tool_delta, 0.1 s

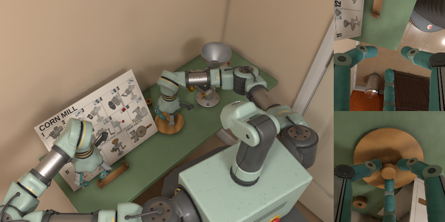R 11 1193 891, 0 100 1, -74 0 -67, 30, tips 0 -23 146, 20 12 146, -20 12 146. L -240 1018 530, 1 100 -1, 100 -1 -3, 45, tips 0 30 146, 26 -15 147, -26 -15 147. Base. Camera 1227, 0 79 62, 100 0 0

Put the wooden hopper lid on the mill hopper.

R500500500500500500493t500504500i496498500m503498500 L500500500500500500501t500500500i500500500m501500500 B500500500
